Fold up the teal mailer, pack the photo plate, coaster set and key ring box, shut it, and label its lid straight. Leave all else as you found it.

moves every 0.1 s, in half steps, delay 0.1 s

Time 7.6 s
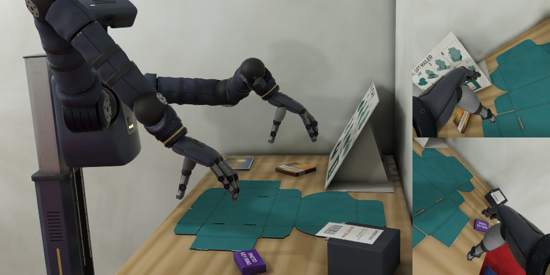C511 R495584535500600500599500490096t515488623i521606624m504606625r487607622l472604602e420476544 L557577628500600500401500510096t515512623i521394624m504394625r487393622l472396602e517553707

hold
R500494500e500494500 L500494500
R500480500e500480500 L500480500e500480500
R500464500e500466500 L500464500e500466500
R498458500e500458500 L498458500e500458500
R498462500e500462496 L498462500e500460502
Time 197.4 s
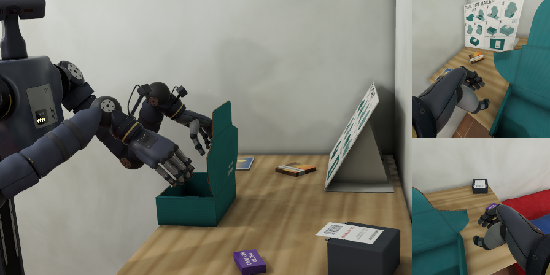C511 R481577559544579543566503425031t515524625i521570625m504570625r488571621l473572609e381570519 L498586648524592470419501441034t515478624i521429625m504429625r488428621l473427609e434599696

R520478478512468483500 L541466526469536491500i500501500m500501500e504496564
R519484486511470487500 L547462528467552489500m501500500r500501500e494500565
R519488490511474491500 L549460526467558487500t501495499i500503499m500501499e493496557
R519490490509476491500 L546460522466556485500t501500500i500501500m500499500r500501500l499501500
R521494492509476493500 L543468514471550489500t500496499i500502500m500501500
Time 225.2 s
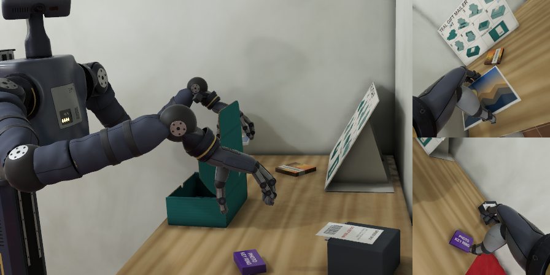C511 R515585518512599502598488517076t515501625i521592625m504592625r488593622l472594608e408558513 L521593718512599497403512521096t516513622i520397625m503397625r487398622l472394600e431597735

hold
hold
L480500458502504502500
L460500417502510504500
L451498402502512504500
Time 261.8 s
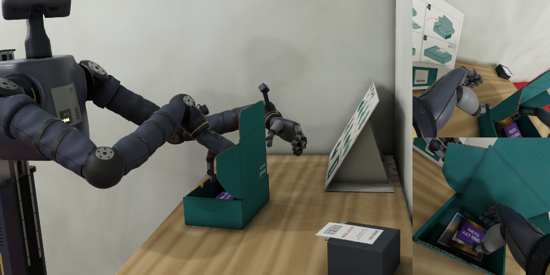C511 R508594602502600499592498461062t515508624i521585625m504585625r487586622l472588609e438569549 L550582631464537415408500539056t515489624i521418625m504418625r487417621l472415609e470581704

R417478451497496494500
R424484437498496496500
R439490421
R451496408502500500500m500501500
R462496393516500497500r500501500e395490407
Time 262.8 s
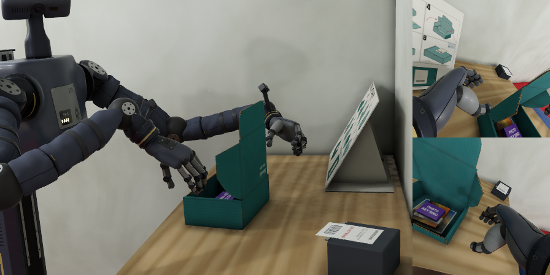C511 R483586558514594530593499462062t515508624i521585625m504586625r487586622l472588609e389565508 L550582631464537415408500539056t515489624i521418625m504418625r487417621l472415609e470581704

R567488422562502476500t500506500i500497500m500498500
R584490436560502474500t500502500i500498500m500497500r500498500l500498500
R587498468554502477500t500506500i500496500
R583504504546502480500t500499500i500499500m500499500r500498500l500499500
R580508537539502482500m500499500
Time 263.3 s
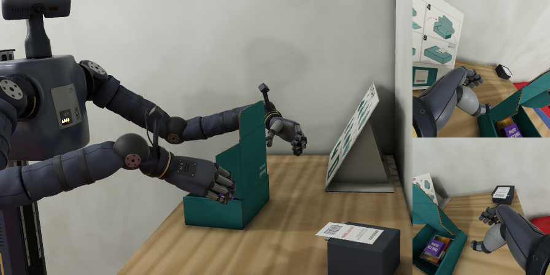C511 R501581541531559575592500462056t515512624i521582625m504583625r487584622l473585609e385570509 L550582631464538415408500539056t515489624i521418625m504418625r487417621l472415609e470581704

R573508552531500487500e563544546
R544506538517500492500t500499500
R514502517
hold
R498500500
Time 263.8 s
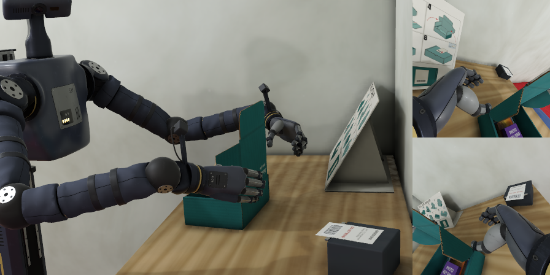C511 R516582549536537586592500461056t515511624i521582625m504583626r487583622l473585609e397579518 L550582631464537415408500539056t515489624i521418625m504418625r487417621l472415609e470581704

hold
R500500504 L498502500
R494500521 L481500492
R487500535 L464498485
R486500539 L463498485
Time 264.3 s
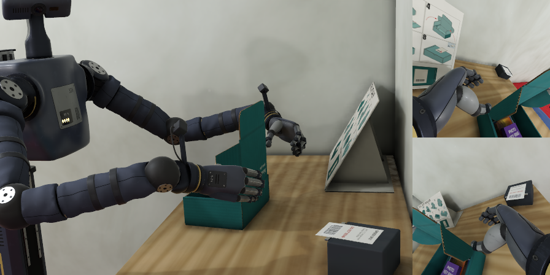C511 R515582551536537586592500461056t515511624i521582625m504583626r487583622l473585609e396579518 L548582631464537415408500539056t515489624i521418625m504418625r487417621l472415609e469583704

R485500534 L467500491
R486500527 L471502493
R486500525 L473500490
R491500531 L473500486
R495500535t500501500i500499500r500499500l500499500 L472500480t500499500i500501500r500501500l500501500
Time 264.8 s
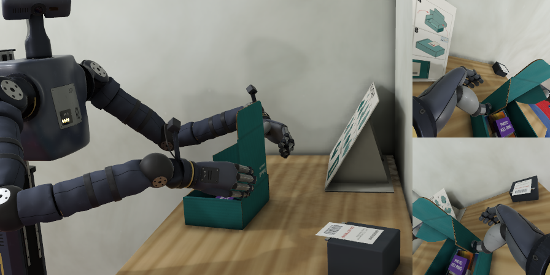C511 R511582560536538585592500461056t515512624i521582625m504582626r487583622l473585609e393580518 L540582627464538415408500539056t515488624i521418625m504418625r487417621l472415609e464588707

R504500540m500499500 L475500470m500501500
R510500539 L479500466r500501500
R508500525t501500500 L488500477
hold
Lt501500500
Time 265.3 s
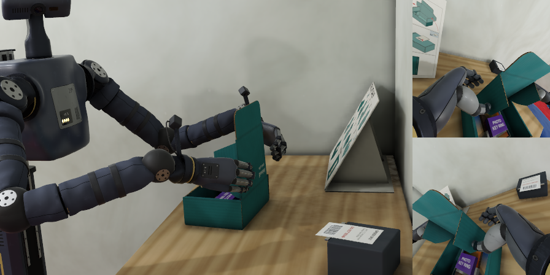C511 R512582569536537586592500461054t514513624i521581625m504582626r487582622l473584609e395581520 L534582621464538415408500539054t514488624i521419625m504418625r487418621l473416609e462591706

hold
Rt501502500i500497500m500497500r500497500l500497500 L500498498t501497500i500502500m500503500r500503500l500503500
R503500508t501506500m500498500 L497498492t501494500i500503500m500501500
R505500516t501512499i500494500m500497499r500495500l500495500 L493500485t502487499i500506500m500503500r500505500l500505500
R508500519t501519497i499491499m500495499 L492502481t502481497i500509499m500504499
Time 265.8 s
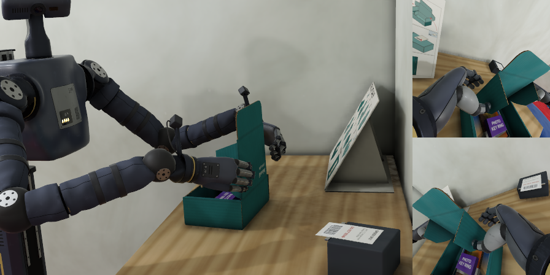C511 R512582570536537586592500461048t515516624i521578625m504580626r487579622l473581609e396582520 L533581620463537415408500539049t514485624i521421625m504420625r487420621l473419609e462591706

R510500517t501516497i499491499m500494499r500495500l500495500 L492502481t501484497i500509499m500505499r500505500l500505500
R510500517500502500500t501515497i500491499m500493499r500493500l500494500 L494500482t501486497i500509499m500506499r500506500l500506500
R508500517t501511497i500492499 L494500482t501488498i500509499m500505500
R507500515t501508498i500492499m500495500r500495500l500496500 L494500482t501489498i500510499m500506500r500504500l500504500
R509500511t501507499i500492499m500495500r500495500l500495500 L497498484t501490497i500510498m500506499r500506500l500505500
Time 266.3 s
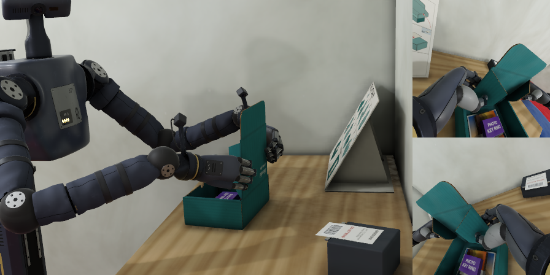C511 R514582574536537585592500461021t515534621i521569625m504571624r487571622l473573609e398583522 L532582615464538415408500539022t515466622i521431624m504428624r487428621l473427609e462591704

R509500509t502507499i500492499m500495500r500495500l500495500 L499498486t501491497i500510498m500506499r500506500l500506500
R509500509t502510497i500492498m500495499r500495500l500495500 L501500488t502491498i499509498m500505500r500505500l500505500
R509500509t502511497i500492498m500495499r500496500l500495500 L501500488t502492498m500503500r500503500
R509500507i500493498r500497500 L501500488t502492498i500507499m500503500r500503500l500503500
R509498505i500493499m500497500r500497500l500497500 L501498490i500507499m500503500r500504500l500503500
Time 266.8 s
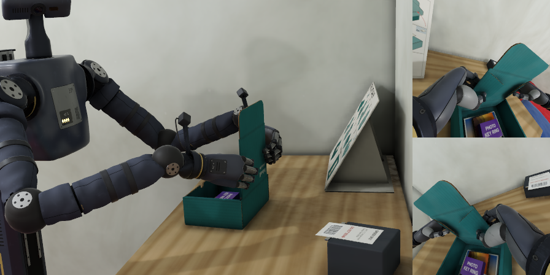C511 R517582576537537585592500461005t515542620i521561623m504563623r487563622l473565609e401584524 L532582612464537415408500539006t515459620i520439623m504436624r487436621l473434609e462591702

R509498505i500493498m500498500r500497500l500497500 L501498490t501494499i500507499m500503500l500504500
R507498507t502506498i500492498m500497500 L499498490i500507498m500503500r500503500
R507498507t502507498r500497500l500498500 L499500490t501492498i500508498m500503500r500503500l500503500
R507498507t502508498m500497500r501496499 L499500490t502491497r500503500l500503500
Ri499492498l500498500 L499500488t502490497i500508498r500503499
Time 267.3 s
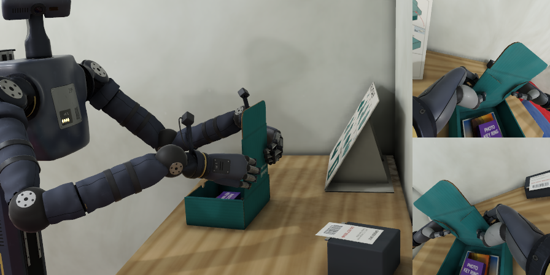C511 R519582576537538585592500460003t515542621i521559624m504561624r487560622l473561609e403584525 L533582610464538415408500539004t515459621i521441624m504440624r487440622l473439609e463591700

R503498510t503509497m500497499r500496499 Lt502489496m500503499
R503500510t503510497i500491498m500497499r500497499l500498500 Li500509497l500501500
Rm500497499 Lm500503499
Rt503511496
hold
R499500508 L493500495
Rt502508497i499494498m500498499r500498499 L494500497t502492497i499507498
R497500506t501502499i500498499m500499499r500499500 L494500499t501497499i500502499m500501500r500501500
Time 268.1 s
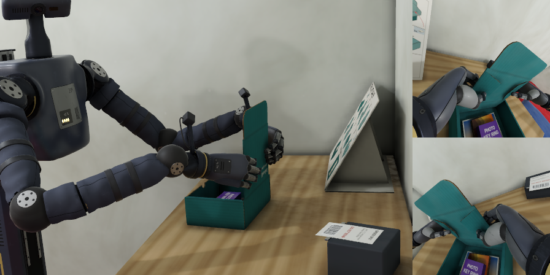C511 R519582576537538585592500460003t515541622i521559625m504560624r487559622l473559609e403584525 L534582610464538415408500539003t515459621i521441624m504440624r487441621l473441609e463590700

R494500505t500499500i500501500m500501500r500501500l500501500 L496500500t500501500i500499500m500499500r500499500l500499500
R494500501t500498500i500502500m500502500r500502500l500502500 L496500502t500502500i500498500m500498500r500498500l500498500
R496500498t500499500i500501500m500501500r500501500l500501500 L498500504t500499500i500499500m500499500r500499500l500499500
R496500496t500499500i500501500m500501500r500501500l500502500 L499500506t500501500i500499500m500499500r500499500l500498500
R493500495t500496500i500504500m500504500r500505500l500505500 L501500510t500503500i500497500m500496500r500496500l500496500
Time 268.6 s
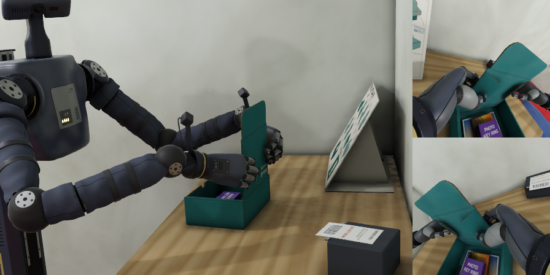C511 R518582576536537585592500461009t514538622i521562625m504562624r487561622l473561609e403584525 L533582611464537415408500539008t515461622i521438625m504438624r487438622l473439609e463591701

R491500491t501488501i500509500m500510500r500510499l500509500 L501500514t500512501i500492500m500491500r501494499l500489500
R491500489t501489502i500506500m500507501r500508499l500508500 L501500514t500511501m500494500r500493499l500492500
R491500491t501484502i500508500m500508501r500508500l500510500 L499500514t501516501i500490500m500494500r500491500l500491500
R491500491t501486501i500504500m500503501 L499500514t501514502i500496501m500497501r500494500
R489500491t501486500i500505500m500504500r500505500l500507500 L501500514t501515501i500496501m500495501r500494500l500493500
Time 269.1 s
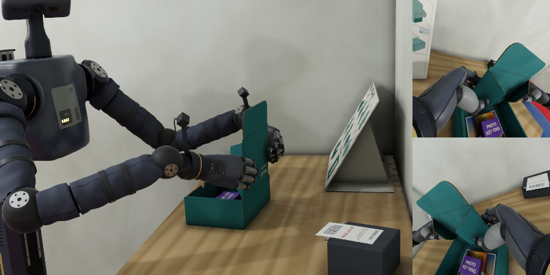C511 R516582574536537585592500461036t515521624i521572625m504572625r487573622l473573609e400583523 L533582614464538415408500539035t515478623i521427625m504429625r487428621l473427609e462591703

R489500489t500490499m500503500e489490487 L501500514t501512500i500497500m500495500r500495500l500494500
R493500485t500494500i500505500m500505500r500504500l500505500 L505500516t500509499i500496500m500494500r500495500l500495500
R494498480t499500500i500506500m500506500r500505500l500505500 L510500517t499500500i500496500m500495500r500496500l500496500
R494500478r500505500l500505500 L512500519t499497500i500495500m500495500r500496500l500496500
R494500478t500501500i500505500m500505500r500506500l500505500 L512500521t500498501i500494500m500495500r500494500l500495500
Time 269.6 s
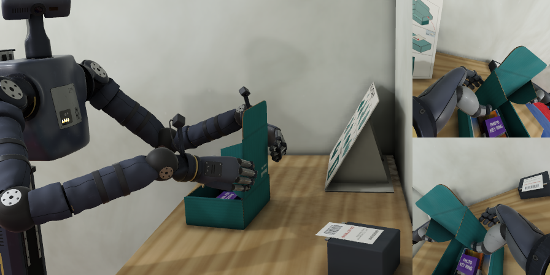C511 R514582570537537585592500461054t515510624i521579625m504579625r487579622l473582610e397581520 L534582619464537415408500539055t515491624i521421626m504421625r487421621l473419609e462591705

R490500477 L512500523m500496500
R485500471t500498500i500504500m501504500r500504500l500503500 L513500529t500502500i500496500m500496500r500496500l500496500
R478500458 L514500545l500498500
R472498452m500502500 L513498555
R479498468 L507498537
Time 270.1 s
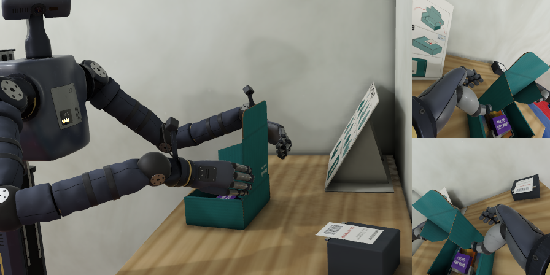C511 R510582561537537585592500460061t515509624i521585625m504585625r487586622l472588609e392580517 L538582628464538415408500539062t515491624i521415626m504415625r487415621l473412609e463589708

hold
L502502502
L502502500
hold
hold
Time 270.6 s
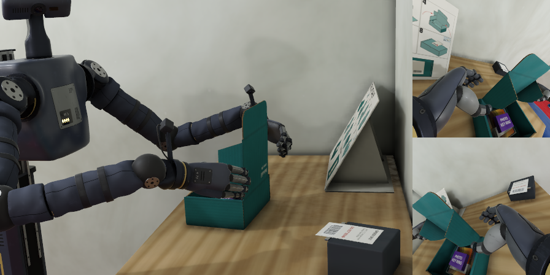C511 R508582558536537585592500461061t515509624i521585625m504585625r487586622l472588610e389579516 L539582631464537415408500539062t515492624i521415626m504415625r487415621l473413609e463588710

R495500494491504507500t500503500i500498500r500496500l500496500 L483478512523498484500t500499500i500501500
R493500491479508514500t501509500i500495500m500498500r500494500l500494500 L466458525545494470500t500498500i499500500r500501500l500501500
R491498489475510514500t500506500i500494500m500495500l500497499 L457448532553492463500t500499500i500501500m500501500
R491498489477510514500t500505500i500494500m500491500r500495500l500497499 L455450530553492463500t500499500m501500500l500501500
R495498486477512516500t500503500i500495500m500495500r500495500l500496500 L458450526553492465500t500494500i500503500m500501500
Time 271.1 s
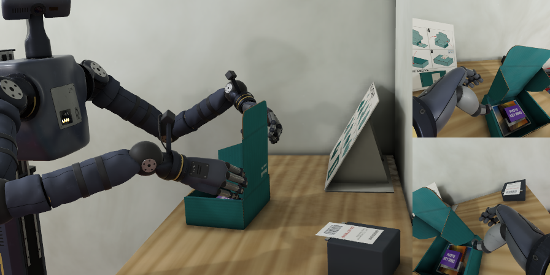C511 R506582556537552577589502455050t515515624i521580625m504582625r487580622l473582609e389574513 L532574637479569430407508536060t515491624i521415626m504415625r487415621l473414609e463583720

R497500486475512516500t500503500i500495500m500493500r500495500l500494500 L458454524553492467500t500499500i500502500m500502500r500501500l500501500
R495502486475510514500t500503500i500496500r500495500l500494500 L458454526553494465500t500496500i500502500
R493500489477510514500t500507500i500492500m500492500r500491500l500492500 L458456526553494465500t500501500i500500499m500500501r500502500l500501500
R493498489477510516500t500510500i500489500m500488500r500488500l500489500 L458456522551492467500i500501500m500501500
R495500488477510516500t500503500i500496500m500495500r500494500l500495500 L463456507547494470500t500501500m500501500r500502500l500502500
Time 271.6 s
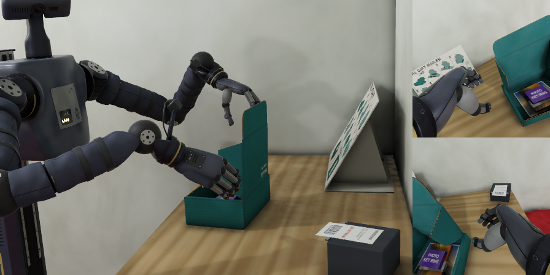C511 R505583551535572559584504445034t515522624i521570625m504571625r487570622l473572609e392570511 L522563646511595473409521536055t515487624i521418625m504416626r487417621l473415609e468570729

R495500488477510514500t500503500i500496500m500495500r500494500l500495500 L476452460528496477500t500495500i500503500
R495502488475510514500t500503500i500496500m500495500r500494500l500495500 L488448411507500487500t500498500m500503500r500503500l500502500
R497502488475510516500 L492446388499502494500t500494500i500503500
R497502488477510516500t500504500i500496500m500495500r500494500l500495500 L494444386497500494500t500499500m500503500r500503500l500502500
R495500488477510516500t500504500i500496500m500495500r500494500l500495500 L494444388495500492500t500496500i500502500m500501500
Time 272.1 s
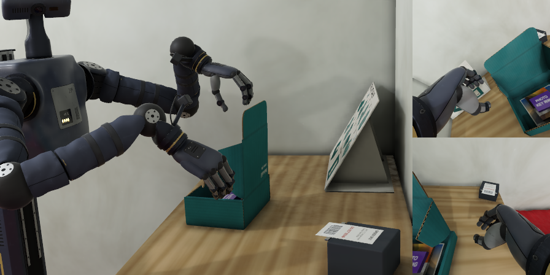C511 R503584547529588538577502437019t515528624i521562625m504561625r487559622l473563609e399566512 L518549629527596489412529537048t515483624i521421625m504420625r487420621l473418609e480561711

R493500491477510514500t500504500i500496500m500495500r500494500l500495500 L492444390495500490500t501491499i500505500m500503500r500503500l499503500e523454397
Rt500504500i500495500m500495500r500495500l500495500 L492444390495500490500t500499500i500501500m500501500r500502500e515448402
R500500500496502502500t500504500i500495500m500495500l500495500 L496450396497500492500t500494499i500504499m500504499r500504500l500504500e506454407
Rt499504500i500495500m500495500l500496500 L513474422497502494500t499501500i500501500m500501500e503460447
Rt499505500i500495500 L534498455t500495500i500503500m500502500r500504500l500505500e503472484
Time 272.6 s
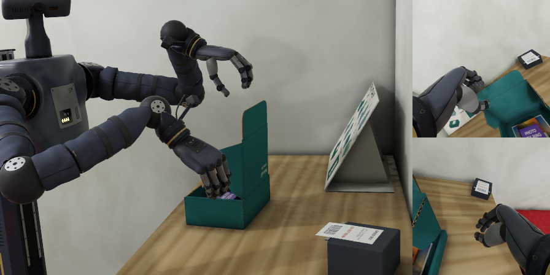C511 R502584545523594525573500432005t516534624i521555625m504553626r487551622l472555609e404564513 L517535599534593486414537536038t515477624i521426625m504423625r487424621l473422609e485548682

Rt500505500i500496500 L548512477t500501501i500501501m500503501l500503500e502488498
Rt500505500i500497500 L547516486i500502500m500505500r500502500
Rt500505500 L529512491t500496500i500503500m500502500
Rt500502499i500498499m500499499 Lt500501500i500501500m500502500
Rt501509497i499494498m500497499
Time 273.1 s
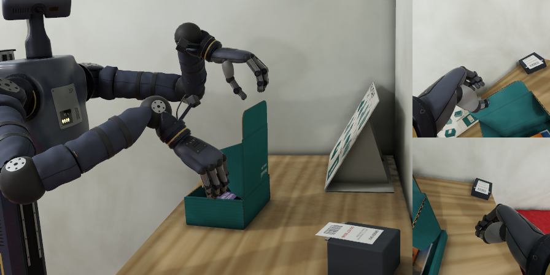C511 R502584545523594525573500432000t515540625i521552626m504551625r487551622l473553609e404564513 L527537593534593485415537536032t515475624i521429625m504427625r487428621l473426609e486544679

Rt502516494i499490496m501496498
Rt501509497i499494498m500498499 Lt500501500
Rt501502499i500497499m500500499
Rm500500499 L500508500t500497500i500502500m500501500r500502500l500502500
Ri500497499m501500500 L500520500t500492498i500504499m500503499
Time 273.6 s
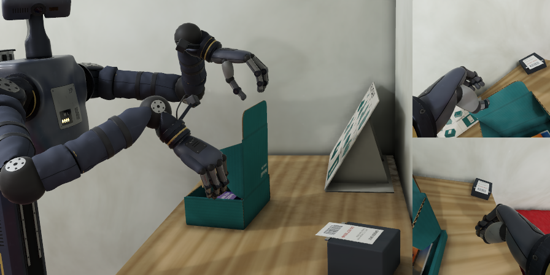C511 R502584545523594525573500432000t515542624i521551626m504549624r487551622l473553609e404564513 L526537594535593485415538536034t515478624i521429625m504428626r487428621l473426609e486544679

L500530500t500497500i500501500m500501500r500502500l500503500
Rm500499500 L502534500500498500500t501492498i500504499m500503499
L502534500t500501500i500500501m500501500r500502500l500502500
L500534498t501492498i500505499m500503499
L500526500t500502501i500499500m500500501l500501500
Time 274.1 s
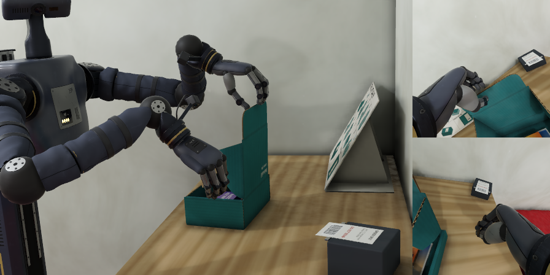C511 R502584545523594525573500432000t515541624i522551626m504549625r487551622l473553609e404564513 L527546593535593485414538536024t515471623i521432625m504431625r487431621l473429609e485549680

L500512500t500494499i500503499m500502500
Lt499506502i500499501m500500501
Li500499501
Lt500500501i500503501m500505500r500504500l500505500
Ri499497499 Lt500496500i500505500
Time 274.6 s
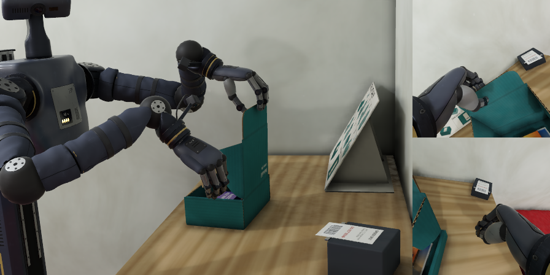C511 R502584545523594525573500432000t515541624i522551626m504549625r487551622l473553609e404564513 L527548593535593485415538536025t515472624i521433626m504433626r487432621l473430609e485551681

Lt500495500i500506500m500506500r500504500l500505500
Lt500496500i500506500m500505500r500504500l500505500
Lt500496500i500506500m500505500r500504500l500505500
Lt500496500i500506500m500506500r500504500l500505500
Lt500496500i500506500m500505500r500504500l500505500
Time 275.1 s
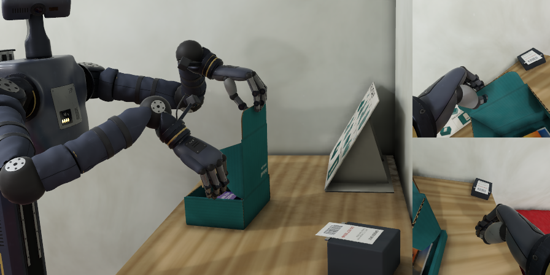C511 R502584545523594525573500432000t515541624i521551626m504549625r487551622l473553609e404564513 L527548593535593485415538536008t515465624i521443626m504442626r487439621l473439609e485551681

Lt500496500i500506500m500506500r500504500l500505500
Lt500495500m500505500r500505500l500505500
Lt500493498i500506498m500502499r500509500l500508500
Lt502477490i499514494m500505497r500509500
Lt505463479i498520489m501508494r501507498l501503499
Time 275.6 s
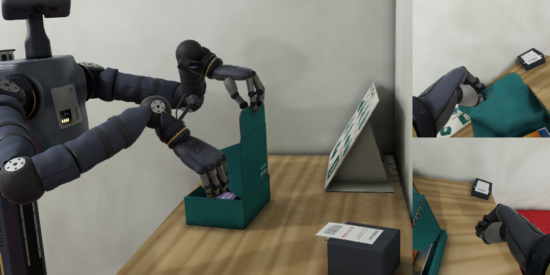C511 R502584545523594525573500432000t515541624i521551626m504549625r487551622l473553609e404564513 L527548593535593485415538536000t515463625i521448626m504448626r487447622l472447610e485551681

Ri500498499 L496504502500500498500t506459476i498520489m501509494r501507497l502503499
Rt500503499 L485506507497500494500t506459476i497521489m500509495
L477508510495498490500t505461477i498523489m500510495l501503499
L475510512493498491500r502507497l501504499
L475512512493498491500
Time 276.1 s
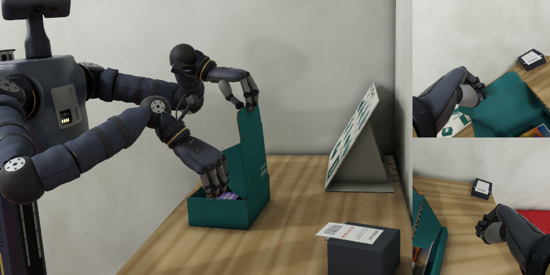C511 R502584545523594525573500432000t515541624i521551626m504549625r487551622l473553609e404564513 L523549595540590484417543536000t515461624i521449626m504449625r487449622l472448610e484553683

Ri500497499 L477514512495498492500e498514522
L481518512493500489500
L489522509490498483500
L495528507488498477500
Rt501503499i499497499 L502536502485498471500
